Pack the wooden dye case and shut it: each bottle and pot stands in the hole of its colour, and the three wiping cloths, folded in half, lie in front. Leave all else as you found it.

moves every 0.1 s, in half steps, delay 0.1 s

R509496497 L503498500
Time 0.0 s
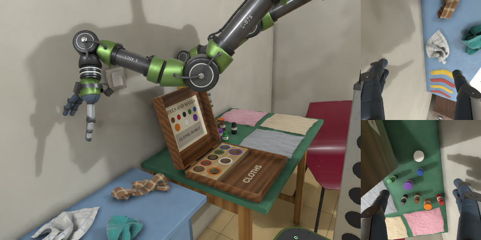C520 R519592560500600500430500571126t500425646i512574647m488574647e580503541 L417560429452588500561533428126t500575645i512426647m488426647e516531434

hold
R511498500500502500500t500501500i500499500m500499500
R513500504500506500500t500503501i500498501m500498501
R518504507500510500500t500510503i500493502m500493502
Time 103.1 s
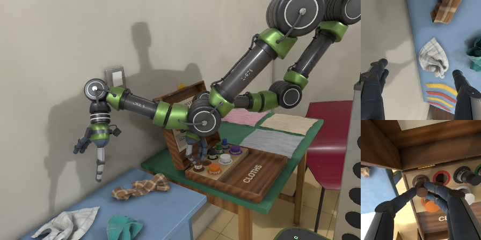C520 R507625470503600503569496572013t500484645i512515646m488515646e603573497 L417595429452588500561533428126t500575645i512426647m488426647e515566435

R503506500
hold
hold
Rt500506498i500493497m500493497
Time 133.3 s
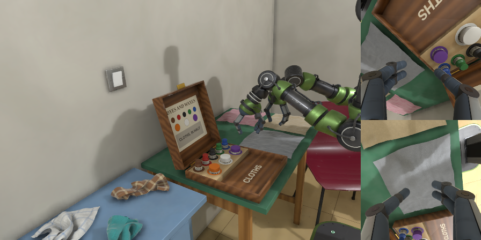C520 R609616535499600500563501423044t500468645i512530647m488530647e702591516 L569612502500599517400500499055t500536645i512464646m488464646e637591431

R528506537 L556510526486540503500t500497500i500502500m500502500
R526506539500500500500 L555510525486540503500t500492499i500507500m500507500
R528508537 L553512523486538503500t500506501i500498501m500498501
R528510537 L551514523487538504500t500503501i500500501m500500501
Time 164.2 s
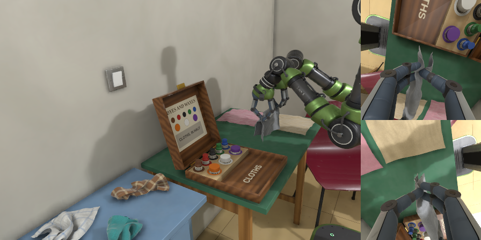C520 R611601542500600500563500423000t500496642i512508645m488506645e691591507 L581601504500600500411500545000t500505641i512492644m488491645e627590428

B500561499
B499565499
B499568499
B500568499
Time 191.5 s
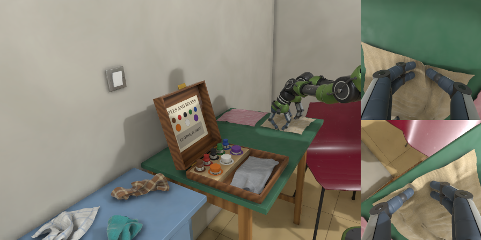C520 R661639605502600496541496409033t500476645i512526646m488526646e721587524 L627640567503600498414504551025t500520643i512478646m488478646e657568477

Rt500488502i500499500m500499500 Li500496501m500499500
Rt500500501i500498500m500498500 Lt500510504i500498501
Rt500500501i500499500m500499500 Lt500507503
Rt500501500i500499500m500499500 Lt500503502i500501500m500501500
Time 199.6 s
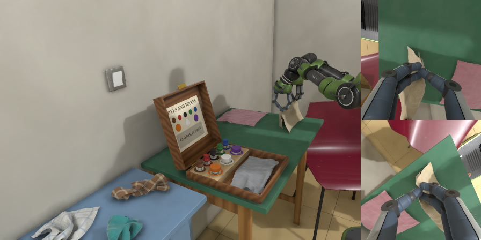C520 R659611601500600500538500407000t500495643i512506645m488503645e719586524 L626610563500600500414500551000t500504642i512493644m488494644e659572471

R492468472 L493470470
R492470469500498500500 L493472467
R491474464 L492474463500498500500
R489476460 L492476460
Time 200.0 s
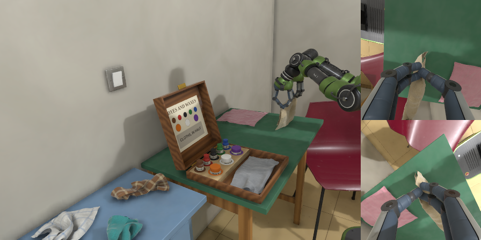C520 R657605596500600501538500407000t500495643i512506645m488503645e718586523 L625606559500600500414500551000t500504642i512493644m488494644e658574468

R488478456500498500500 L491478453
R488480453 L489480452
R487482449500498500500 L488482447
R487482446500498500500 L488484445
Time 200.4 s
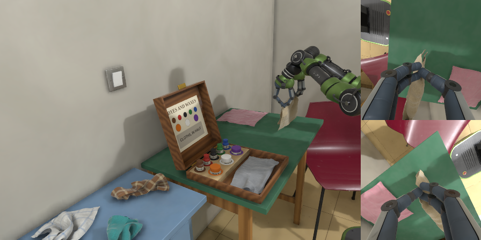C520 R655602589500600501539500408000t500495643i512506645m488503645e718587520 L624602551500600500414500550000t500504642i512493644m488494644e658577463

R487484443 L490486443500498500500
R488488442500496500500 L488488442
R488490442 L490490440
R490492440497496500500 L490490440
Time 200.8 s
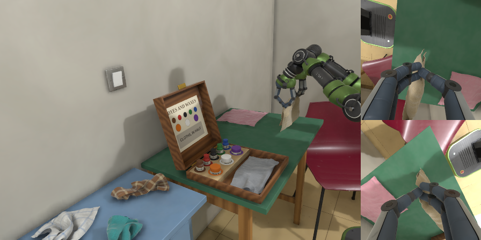C520 R653600580500600501540501409000t500495643i512506645m488503645e719588517 L621600542500600500413500550000t500504642i512493644m488494644e658581457

R488492439 L491492439500498500500
R490494438499498499500 L491494436
R490494435500496500500 L490496435
R491496433 L493498432
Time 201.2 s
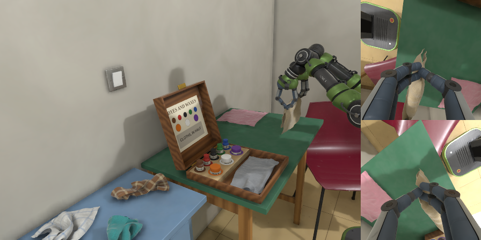C520 R651599570500600500542500409000t500495643i512506645m488503645e720588513 L620599532500600501413500549000t500504642i512493644m488494644e659584449

R491498433500496500500 L491498431500498500500
R491500433 L493498432
R490498432500496500500 L491498433
R490498432 L491500433497498500500
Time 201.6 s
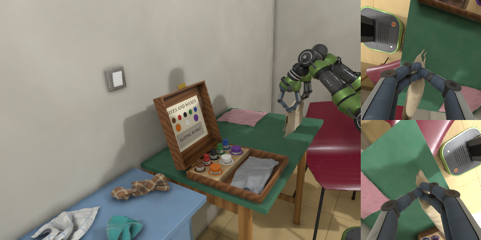C520 R649599559501600500544500410000t500495643i512506645m488503645e722589510 L618599520500600501412499548000t500504642i512493644m488494644e660587441

R491500433499496501500 L493500432
R491500433 L493500432
R492498438500496500500 L493498435500498500500
R492498440 L492498440
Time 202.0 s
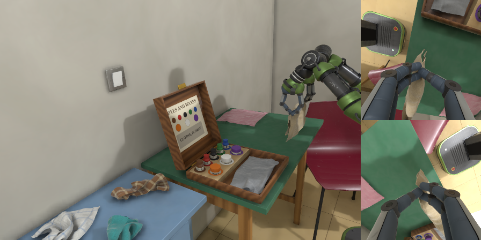C520 R647599548500600500546500411000t500495643i512506645m488503645e724590507 L616599509500600500412500548000t500504642i512493644m488494644e662589433

R494500450 L494498450
R495500460 L496500459
R498500472497498500500 L498500472
R499498482 L499498482
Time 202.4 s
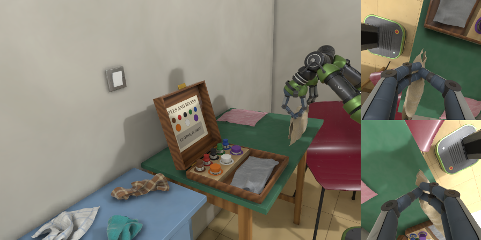C520 R646599539500600501547500411000t500495643i512506645m488503645e724590505 L615599501500600500412500547000t500504642i512493644m488494644e664590428

R500498489
L500500494
hold
hold
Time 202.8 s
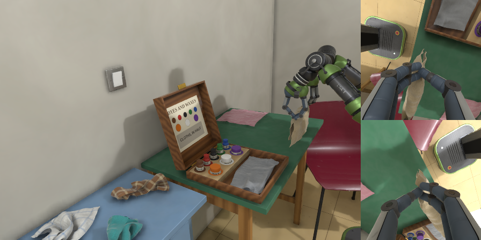C520 R646599538500600500547500412000t500495643i512506645m488503645e724590505 L615599499500600500412500547000t500504642i512493644m488494644e664590427

hold
R501500499501500501500
hold
L503498500
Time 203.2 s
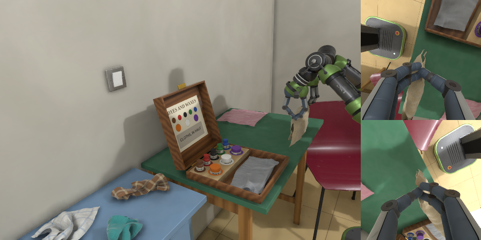C520 R646599538500600500547500412000t500495643i512506645m488503645e725590505 L615599499500600500412500547000t500504642i512493644m488494644e664590427

L506498500
hold
hold
hold
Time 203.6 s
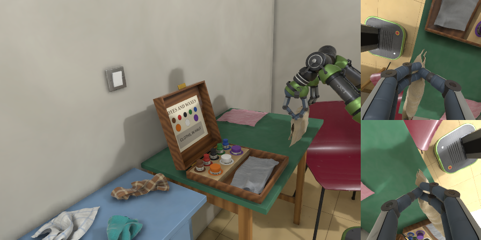C520 R646599538500600500547500412000t500495643i512506645m488503645e725590505 L615599499500600500412500547000t500504642i512493644m488494644e664590427

hold
hold
B502505500
B505514500
L499500499 B508525500
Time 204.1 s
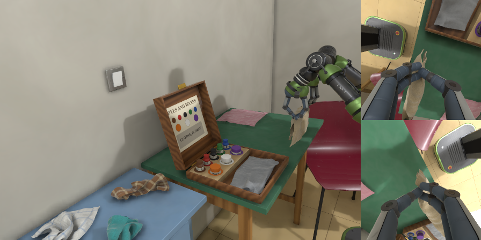C520 R645599537499600500547500412000t500495643i512506645m488503645e723590504 L614598499499600500412500547000t500504642i512493644m488494644e662590426

R494498494501500499500 B511535500
B514545500
B517552499
B519558499
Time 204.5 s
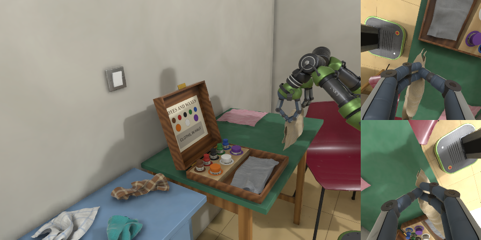C520 R631599528500600500547500412000t500495643i512506645m488503645e707590494 L601599490500600500412500547000t500504642i512493644m488494644e647590416

B521562499
B522565500
B522566500
B522566500
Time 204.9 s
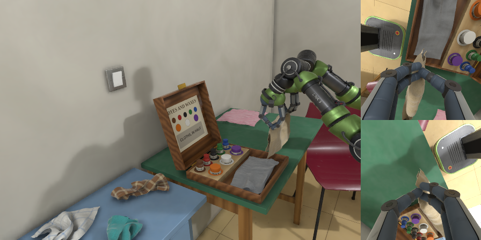C520 R608599514500600500547500412000t500495643i512506645m488503645e684590479 L578599475500600500412500547000t500504642i512493644m488494644e623590401

B521564499
B520560499
B518555499
B515548500
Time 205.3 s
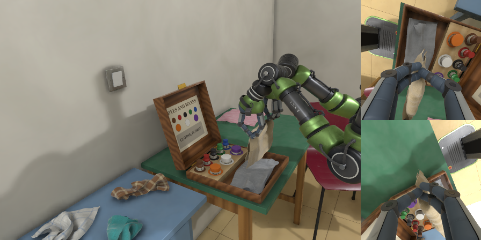C520 R585599498500600501547500412000t500495643i512506645m488503645e662590464 L554599460500600500412500547000t500504642i512493644m488494644e601590386

B512539500
B510530500
B507520500
B503509500
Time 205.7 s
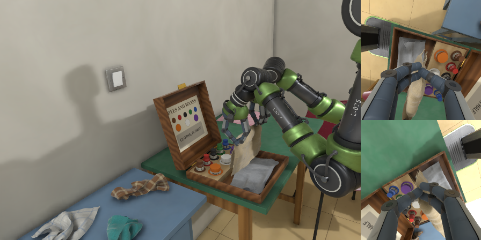C520 R571598489500600501547500412000t500495643i512506645m488503645e650590456 L541599451500600500412500547000t500504642i512493644m488494644e589590379

hold
hold
hold
hold
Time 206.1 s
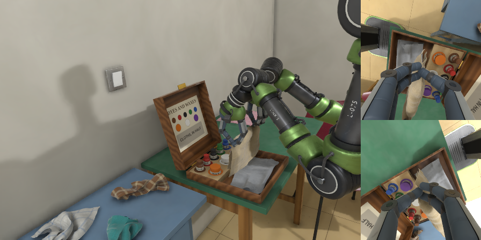C520 R571599489500600500547500412000t500495643i512506645m488503645e650590456 L540598451500600500412500547000t500504642i512493644m488494644e589590378

hold
hold
hold
hold
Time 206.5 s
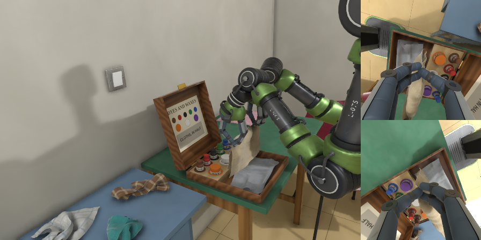C520 R570599489500600500547500412000t500495643i512506645m488503645e649590456 L540599451500600500412500547000t500504642i512493644m488494644e588590378

hold
hold
hold
hold
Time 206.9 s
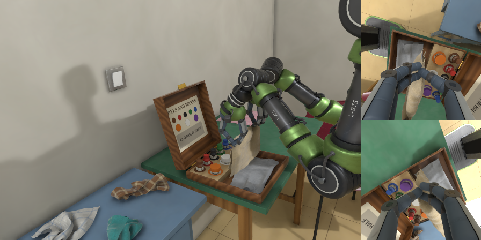C520 R571599489500600500547500412000t500495643i512506645m488503645e649590456 L540599451500600500412500547000t500504642i512493644m488494644e588590378

hold
hold
R500500500 L500500500
R497504500 L497504500
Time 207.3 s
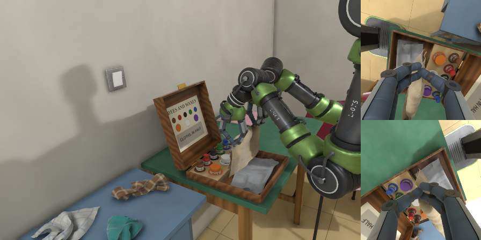C520 R571599489500600500547500412000t500495643i512506645m488503645e649590456 L540599451500600500412500547000t500504642i512493644m488494644e588590378

R493510501500498500500 L493510501500498500500
R489514503 L489514500500496500500
R484518504500496500500 L484518501
R483520505500496500500 L483520503500496500500
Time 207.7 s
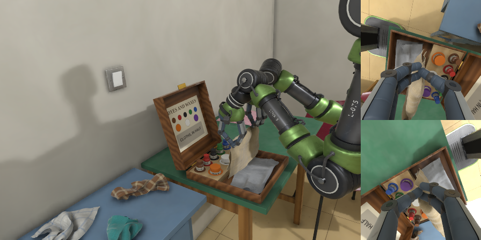C520 R569600490500600500547500412000t500495643i512506645m488503645e649590456 L538601451500600500411500546000t500504642i512493644m488494644e588590378

R482520507 L483520505500496500500
R481518510499496501500 L483518508
R480514511 L480512511501498501500
R480510514 L480510514
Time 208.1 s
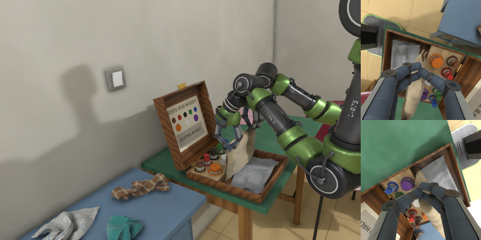C520 R566604491500600500549500413000t500495643i512506645m488503645e648590457 L535604452500600500410500544000t500504642i512493644m488494644e587590379

R480508514 L480508514
R481508515 L483508514
R486510511 L486510511
R491512508 L493512507
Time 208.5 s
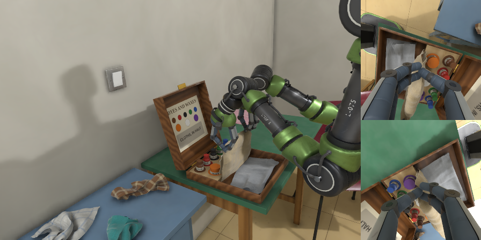C520 R562606494500600500550500413000t500495643i512506645m488503645e645589458 L531606455500600500410500544000t500504642i512493644m488494644e586590381

R497514503 L497516503
R500516500 L501518499
R504520496 L504520496
R506522494 L506522494
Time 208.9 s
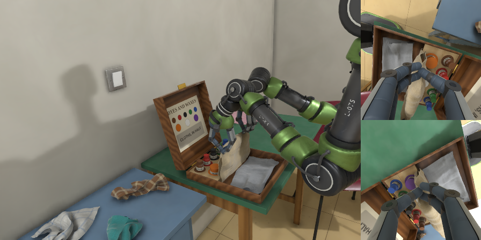C520 R561608495500600500550500413000t500495643i512506645m488503645e646589458 L531609456500600500410500544000t500504642i512493644m488494644e586590380

R507522493 L509522494
R510522493501500501500 L511520492
R513520490 L514520489501500501500
R517520486503500503500 L517520486503500503500
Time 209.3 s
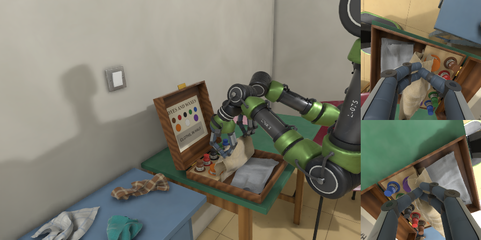C520 R562612494500600500550500413000t500495643i512506645m488503645e649590457 L532613455500600500410500544000t500504642i512493644m488494644e588590377

R520520483 L519520485
R523520483503500503500 L521520485503500503500
R521520485503500503500 L523520483
R521520485503500503500 L521520482503500503500
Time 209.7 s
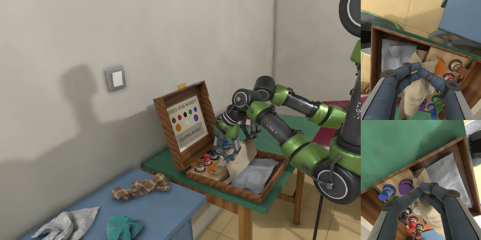C520 R565616491498600501550502413000t500495643i512506645m488503645e655591455 L535616452498600502410498544000t500504642i512493644m488494644e591591372

R521522482503500503500 L521520482503500503500
R521520482503500503500 L521520482503500503500
R523520483503500503500 L523520483501500504500
R523520483501500504500 L523520483501500504500
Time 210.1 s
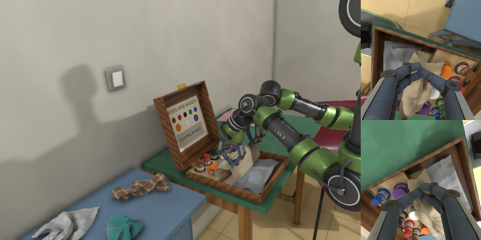C520 R569620488497600503550504413000t500495643i512506645m488503645e661591453 L538620450497600503410496544000t500504642i512493644m488494644e594591366

R523520483501500504500 L523520483503500503500
R521520482501500504500 L523520483503500503500
R521520482503500503500 L521520482504500504500
R521520482503500503500 L521520482
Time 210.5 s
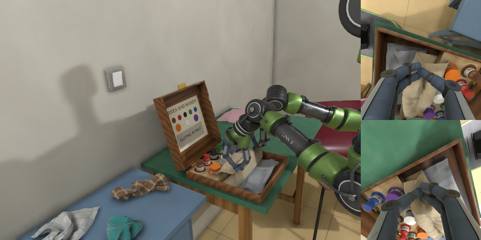C520 R572623486494600504550506413000t500495643i512506645m488503645e667591452 L542623447495600504410493544000t500504642i512493644m488494644e597591361

R524520482503500503500 L521518482503500503500
R524518482504500504500 L523518483503500503500
R524518482 L523518483503500503500
R523518483503500503500 L523518481503500503500
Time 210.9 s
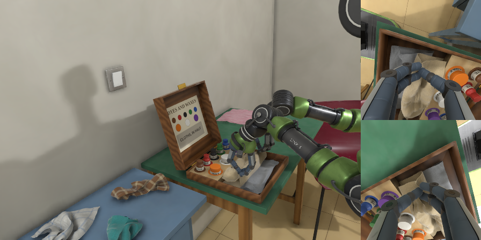C520 R576627483492600506549509414000t500495643i512506645m488503645e673591451 L546627444492600506411491544000t500504642i512493644m488494644e599590355

R524518482501500504500 L524518482503500503500
R524518482501500504500 L523518481503500503500
R521516482503500503500 L523516483503500503500
R520512483503500503500 L520514483503500503500
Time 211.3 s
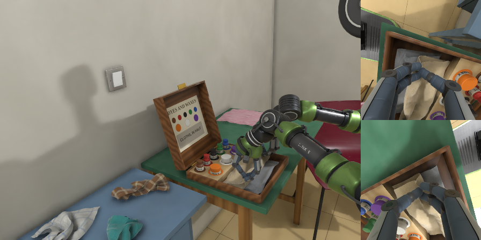C520 R580630480490599508549511414000t500495643i512506645m488503645e679590451 L550630441491599508411488544000t500504642i512493644m488494644e601589349

R516510488 L516510488
R511506492 L511506492
L507502496501500501500
hold
